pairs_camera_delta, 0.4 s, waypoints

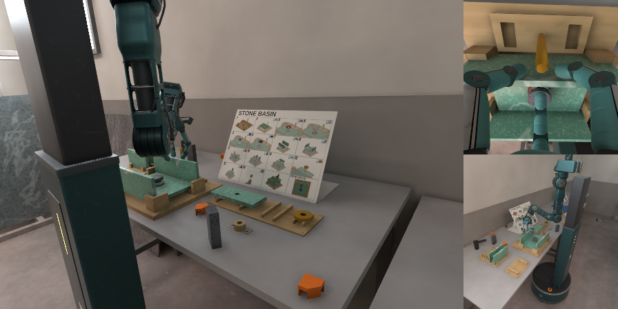R -215 4 1020, 5 97 24, 34 21 -92, 45, tips 0 -31 153, 26 15 152, -27 15 152. Base. Camera 383, -7 -96 -26

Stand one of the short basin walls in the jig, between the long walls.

position x=-55 y=-34 z=+8 rotation rx=+2.7 ry=-19.4 rz=-5.2 grip=+1 thumb thumb_x=+0 thumb_y=-1 thumb_z=+0 index index_x=+1 index_y=+0 index_z=+0 middle middle_x=-1 middle_y=+0 middle_z=+0 | base forward=+0 left=+0 turn_left=+0.0
